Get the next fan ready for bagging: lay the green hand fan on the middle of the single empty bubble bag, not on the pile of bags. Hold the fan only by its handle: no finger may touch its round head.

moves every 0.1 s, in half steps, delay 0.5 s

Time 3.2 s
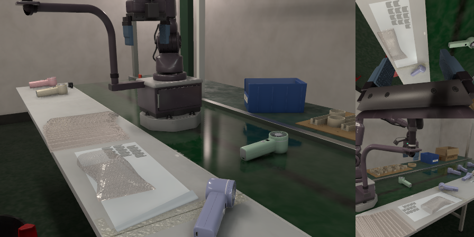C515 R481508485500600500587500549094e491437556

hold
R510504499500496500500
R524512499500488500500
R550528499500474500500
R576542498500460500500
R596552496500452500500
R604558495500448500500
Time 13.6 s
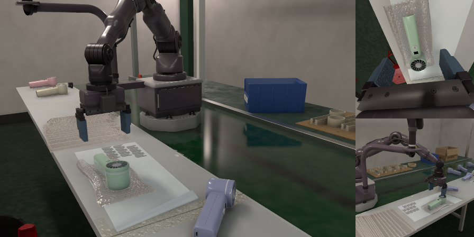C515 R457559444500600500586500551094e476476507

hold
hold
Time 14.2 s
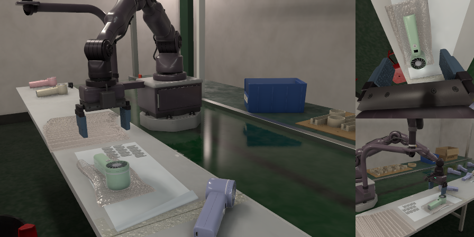C515 R457557444500600500586500551094e476475508

hold
hold
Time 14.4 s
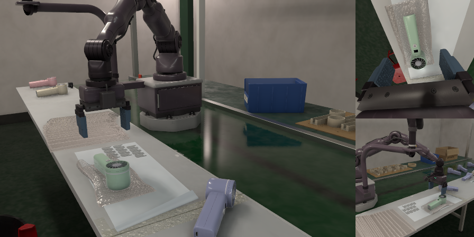C515 R457557444500600500586500551094e476475508

hold
hold
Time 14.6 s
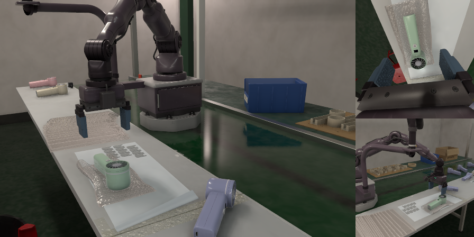C515 R457557444500600500586500551094e476475508

done
